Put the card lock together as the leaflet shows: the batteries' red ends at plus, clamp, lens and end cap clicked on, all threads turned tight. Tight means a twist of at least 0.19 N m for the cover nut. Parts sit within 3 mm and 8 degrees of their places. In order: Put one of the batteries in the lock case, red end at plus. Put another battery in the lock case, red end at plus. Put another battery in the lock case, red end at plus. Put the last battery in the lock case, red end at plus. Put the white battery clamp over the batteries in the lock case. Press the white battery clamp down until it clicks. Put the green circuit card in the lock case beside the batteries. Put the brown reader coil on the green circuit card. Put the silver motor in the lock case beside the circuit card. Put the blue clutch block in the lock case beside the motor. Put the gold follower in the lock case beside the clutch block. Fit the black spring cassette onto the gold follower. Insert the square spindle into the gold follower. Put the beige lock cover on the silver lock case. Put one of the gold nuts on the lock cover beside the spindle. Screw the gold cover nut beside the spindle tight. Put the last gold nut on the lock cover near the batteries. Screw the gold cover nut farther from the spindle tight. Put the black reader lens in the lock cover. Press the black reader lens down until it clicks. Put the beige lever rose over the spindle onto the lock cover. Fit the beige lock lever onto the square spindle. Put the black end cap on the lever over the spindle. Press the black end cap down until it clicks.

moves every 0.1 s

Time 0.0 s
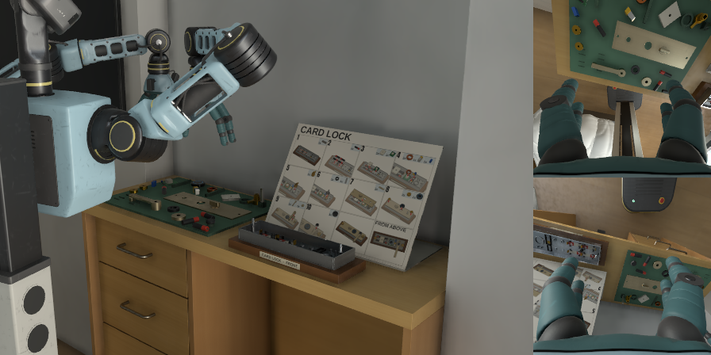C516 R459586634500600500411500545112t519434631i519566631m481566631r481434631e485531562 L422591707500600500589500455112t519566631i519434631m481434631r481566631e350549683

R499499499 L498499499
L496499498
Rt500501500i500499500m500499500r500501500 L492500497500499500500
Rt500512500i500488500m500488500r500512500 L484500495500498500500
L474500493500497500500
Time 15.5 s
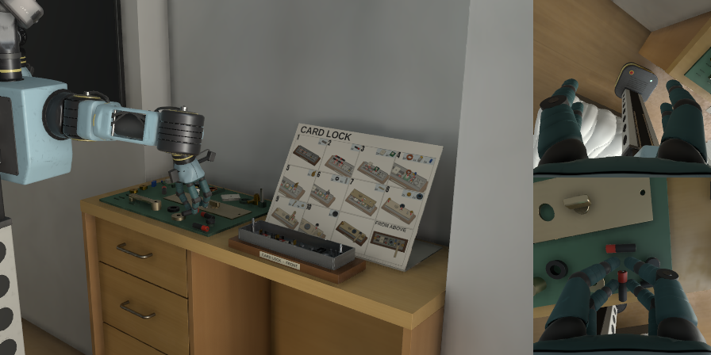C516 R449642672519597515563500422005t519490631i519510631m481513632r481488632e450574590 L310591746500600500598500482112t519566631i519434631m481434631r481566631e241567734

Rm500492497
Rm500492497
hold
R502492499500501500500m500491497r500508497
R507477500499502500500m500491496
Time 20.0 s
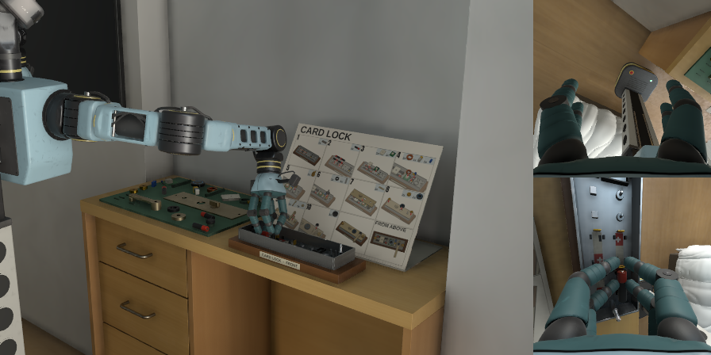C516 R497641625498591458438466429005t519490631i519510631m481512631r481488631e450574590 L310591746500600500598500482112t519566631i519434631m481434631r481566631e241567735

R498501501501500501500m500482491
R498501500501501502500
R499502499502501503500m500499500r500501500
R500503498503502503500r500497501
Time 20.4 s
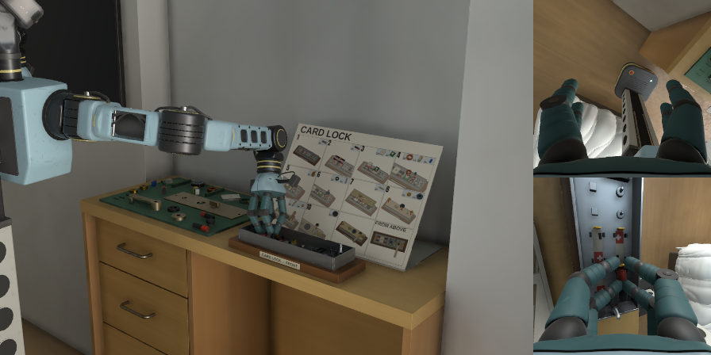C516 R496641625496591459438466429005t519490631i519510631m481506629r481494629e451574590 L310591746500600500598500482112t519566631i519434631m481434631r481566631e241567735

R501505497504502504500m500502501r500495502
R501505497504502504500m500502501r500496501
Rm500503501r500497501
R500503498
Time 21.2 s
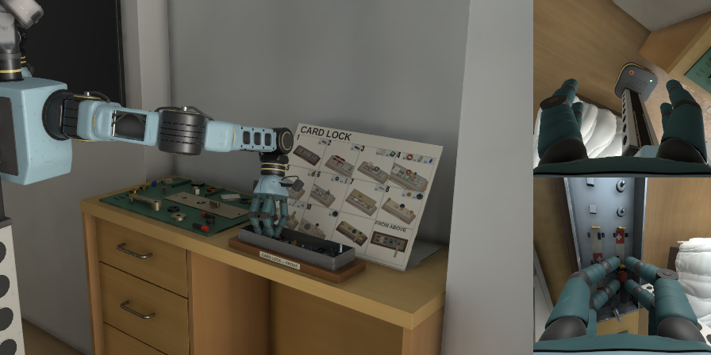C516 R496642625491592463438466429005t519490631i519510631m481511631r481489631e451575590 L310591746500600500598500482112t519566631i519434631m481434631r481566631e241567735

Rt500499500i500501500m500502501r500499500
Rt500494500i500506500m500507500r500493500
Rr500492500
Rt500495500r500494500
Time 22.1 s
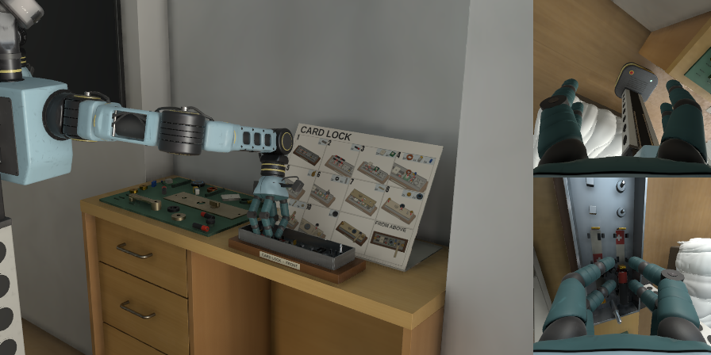C516 R496643625491592463438466429017t519483631i519516631m481517631r481483631e451574590 L310591746500600500598500482112t519566631i519434631m481434631r481566631e241567734

R500487504
R501479508m500499500
R501478508
R501484506
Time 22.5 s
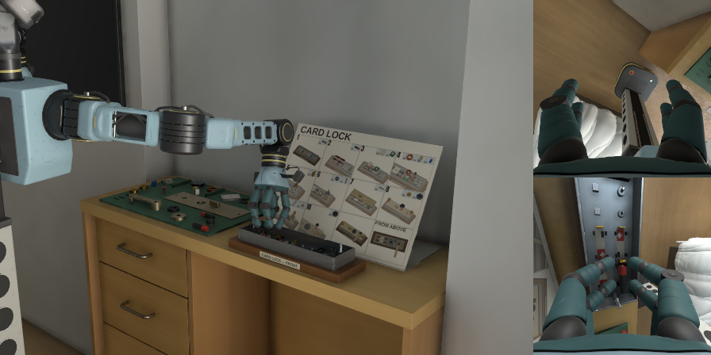C516 R497637627492593463438466429017t519483631i519516631m481517631r481483631e451574591 L310591746500600500598500482112t519566631i519434631m481434631r481566631e241567735

R500491503
hold
hold
hold
R496500498505500496500t500505500i500495500m500496500r500505500
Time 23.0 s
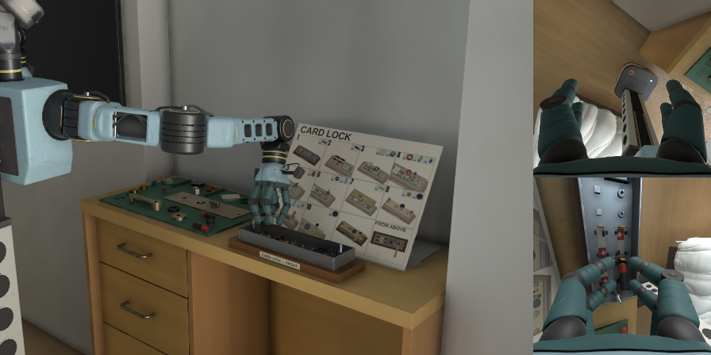C516 R497635627491592463438466429017t519483631i519516631m481516631r481483631e451574591 L310591746500600500598500482112t519566631i519434631m481434631r481566631e241567735

R493500497510500492500
R490500496514500488500t500505500m500496500r500505500e477498467 Le500499500
R489500496515500487500t500506500i500495500m500496500r500505500
R489501497516500487500t500506500i500495500m500496500r500505500
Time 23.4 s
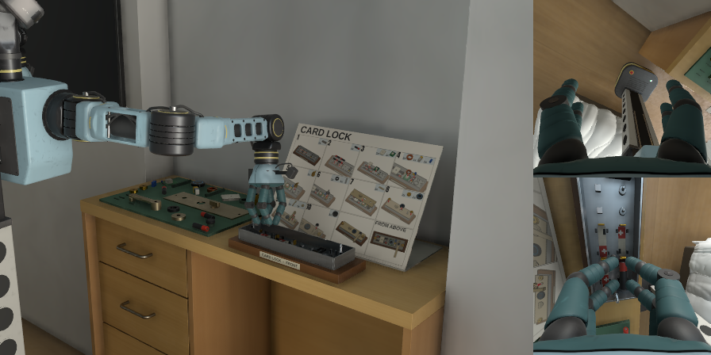C516 R495636627502597475435482426007t519489631i519511631m481512631r481488631e445573582 L310591746500600500598500482112t519566631i519434631m481434631r481566631e241567734

R489502497515500488500t500506500i500495500m500496500r500505500
R492504498511501491500t500505500i500495500m500496500r500505500
R495506499i500496500m500496500r500505500
R498507499m500496500
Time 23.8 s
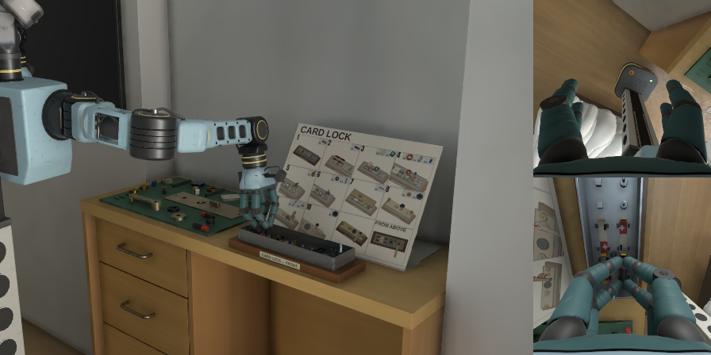C516 R493637627513598488434499425000t519494632i519508632m481508631r481494631e438573574 L310591746500600500598500482112t519566631i519434631m481434631r481566631e241567734

R499507499t500504498i500496498m500497499r500503498
R500505499t500505498i500493497m500495498r500505498
R500503499
R500502499m500495498r500506498
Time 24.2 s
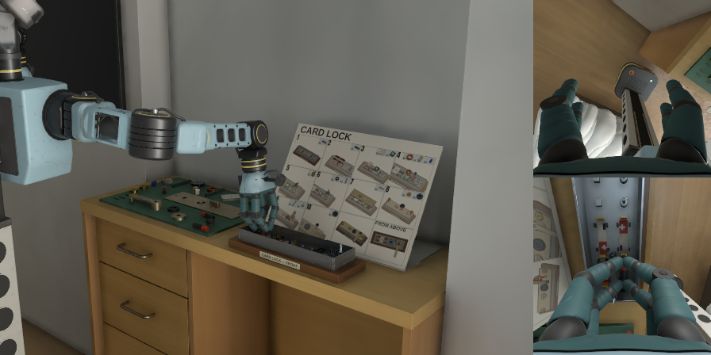C516 R493639626513598488434500425000t519495632i519507632m481507631r481494631e438573574 L310591746500600500598500482112t519566631i519434631m481434631r481566631e241567734

R500501499
R500502498
R500502498r500505498
R500503498t500503498i500494498m500496498
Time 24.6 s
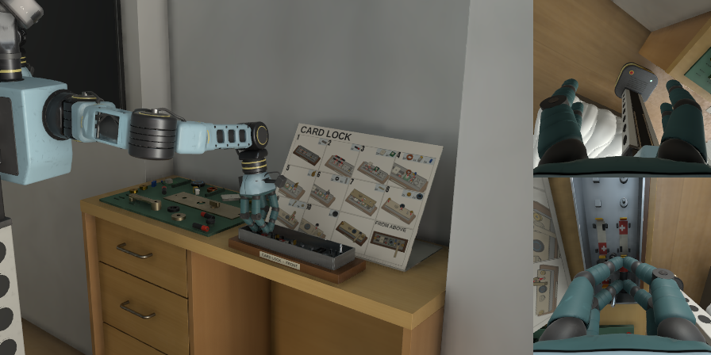C516 R493640626513598488434500425000t519495632i519507632m481507631r481495631e438573574 L310591746500600500598500482112t519566631i519434631m481434631r481566631e241567734

R500502499
R499498500t500504498i500494497
R499494500t500503498
R499488500t500500499i500498498m500499499r500501498
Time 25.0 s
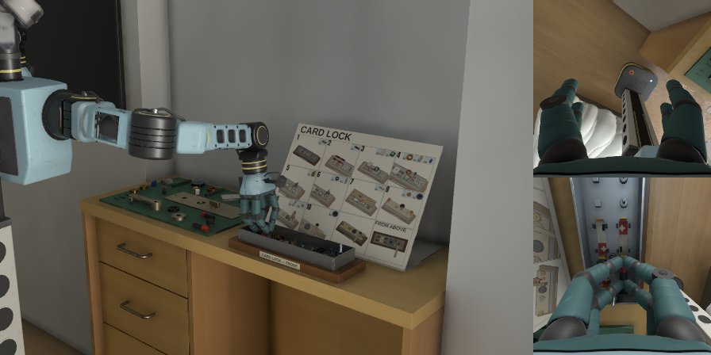C516 R493640626513598488434500425000t519494631i519507631m481507631r481495631e438573574 L310591746500600500598500482112t519566631i519434631m481434631r481566631e241567734

R499483500t500493500i500505500m500504500r500494500
R499483500t500489500i500510500m500508500r500490500
R499486500r500490500
R499491499r500493500
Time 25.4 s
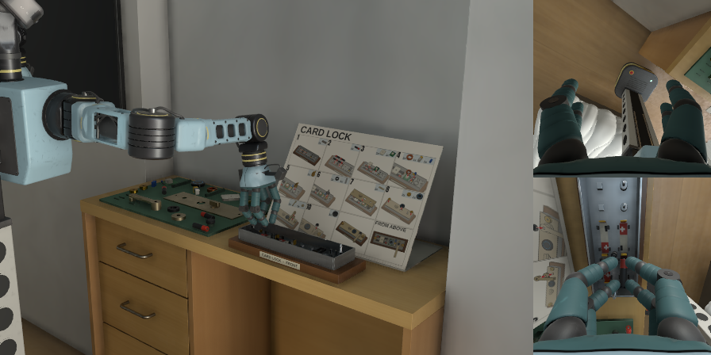C516 R493635626513598488434500425013t519485631i519514631m481513631r481487631e438573574 L310591746500600500598500482112t519566631i519434631m481434631r481566631e241567734

R499495499t500498500r500497500
R499497499i500501500
Rt500501500
Ri500499500
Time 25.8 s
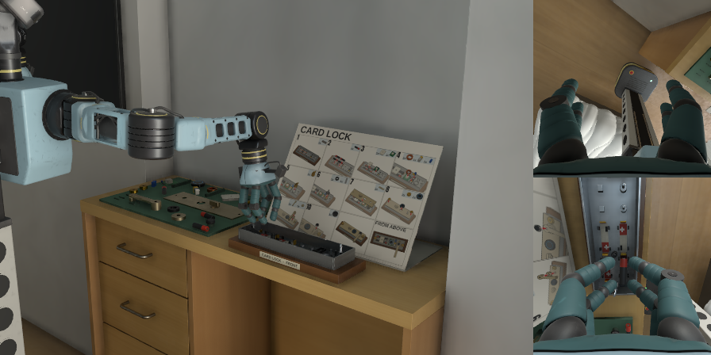C516 R493634626513598488434500425017t519484631i519516631m481516631r481484631e437572574 L310591746500600500598500482112t519566631i519434631m481434631r481566631e241567734

hold
hold
R498507500500499500500t500505500i500495500m500495500r500505500
R497514501i500495500
R496516501t500505500i500495500r500505500
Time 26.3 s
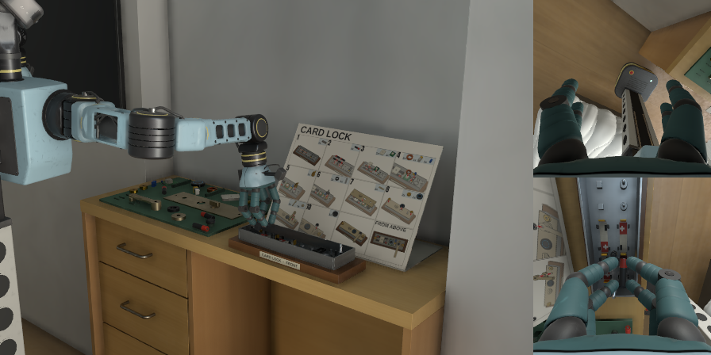C516 R493636626513598488434500425008t519488631i519512631m481512631r481488631e438572574 L310591746500600500598500482112t519566631i519434631m481434631r481566631e241567734

R497513500t500505500i500495500m500495500r500505500
R498509499t500505500i500495500m500495500r500505500
R499507500t500505500i500495500m500495500r500505500
R499505500t500504500i500495500m500495500r500505500
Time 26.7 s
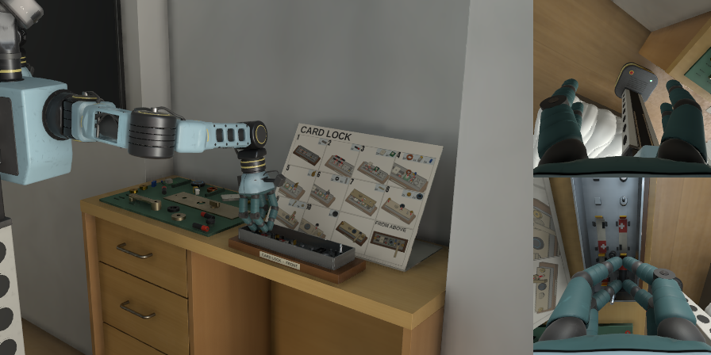C516 R492640627513598488434500425000t519493631i519508631m481507631r481493631e438572574 L310591746500600500598500482112t519566631i519434631m481434631r481566631e241567734

Rt500504499i500494498m500494498r500506498
R500502499t500513494i500481490m500481490r500519490e500504498
R501502498t500508496i500488494m500488494r500512494
R502502497t500504499i500494498m500494498r500506498
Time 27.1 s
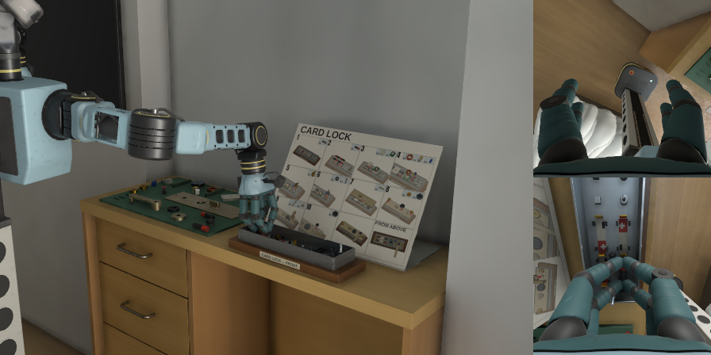C516 R493640626513598489434500425000t519495631i519506631m481506631r481494631e438573574 L310591746500600500598500482112t519566631i519434631m481434631r481566631e241567734

R502503497t500503499i500495498
R502503497m500495498r500505498
R502503497t500503498
R501503497i500495497
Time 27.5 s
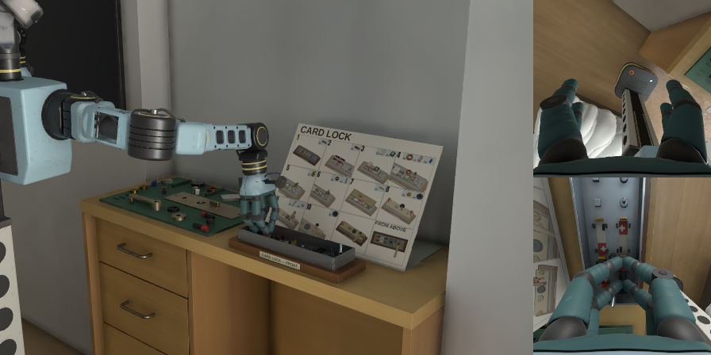C516 R493640626513599489434500425000t519494631i519507632m481507631r481494631e438573574 L310591746500600500598500482112t519566631i519434631m481434631r481566631e241567734

R501504498
R500505498
R500503499t500502499
R499497500
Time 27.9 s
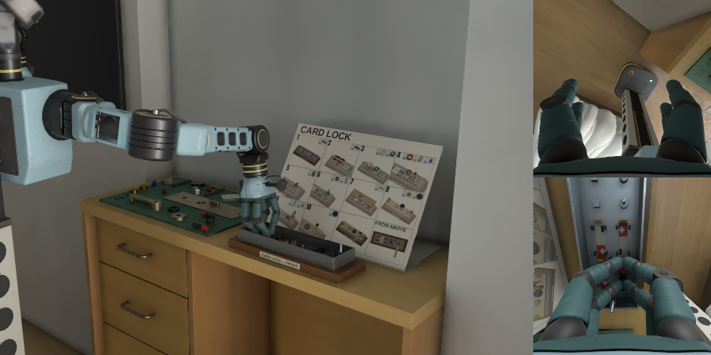C516 R494642625513598488434500425000t519494631i519507631m481506631r481494631e438573574 L310591746500600500598500482112t519566631i519434631m481434631r481566631e241567734

R498492500i500496498r500505498
R499486500t500499499i500499499m500499499r500501499
R499482500t500493500i500506500m500505500r500495500
R499483499t500489500i500510500m500510500r500490500
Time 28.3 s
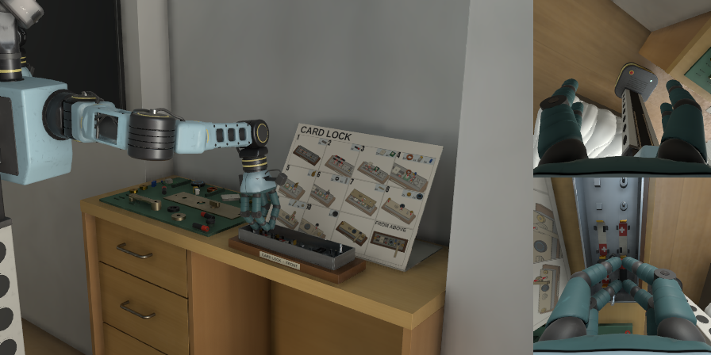C516 R493638626513598488434500425002t519490631i519509631m481508631r481492631e438573574 L310591746500600500598500482112t519566631i519434631m481434631r481566631e241567734

R499486499
R499491499t500495500
R499495500
Ri500501500m500501500r500499500
